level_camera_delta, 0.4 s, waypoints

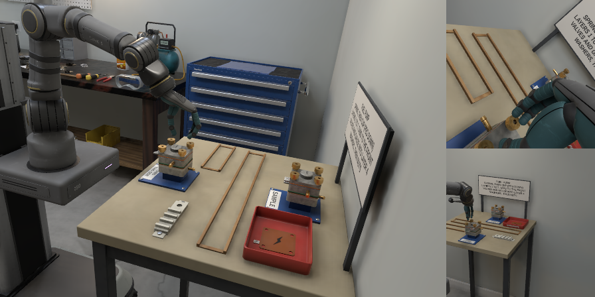R -79 296 777, -2 100 0, 100 2 1, 29, tips 13 19 104, 18 60 106, 4 60 105. Base. Camera 420, 4 39 92, 100 -9 0

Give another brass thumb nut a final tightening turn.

R477499506502381499499t500500500i500501500m500500500 B500500500
